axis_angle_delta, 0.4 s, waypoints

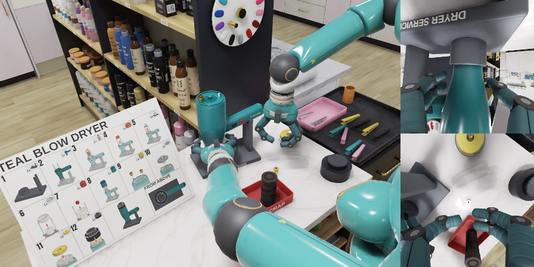R 385 -349 107, 2 0 -100, -100 -9 -2, 17, tips 0 -18 130, 12 16 130, -12 17 130. L 571 -312 85, 50 -80 -34, 85 53 1, 74, tips 0 46 145, 12 -45 147, -12 -45 147. Base. Camera 197 410 735, 40 -69 -60, -89 -45 -8

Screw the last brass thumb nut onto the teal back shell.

right position: -0.2 -0.1 -10.0; rotation: 0.05 0.03 -1.00 4.1; thumb: 0.0 -0.1 0.0; index: 0.0 0.0 0.0; middle: 0.0 0.0 0.1
left position: 0.0 0.0 0.0; gripper: 7.5; thumb: 0.0 0.0 0.0; index: 0.0 0.0 0.0; middle: 0.0 0.0 0.0
base: 0.0 0.0 0.0
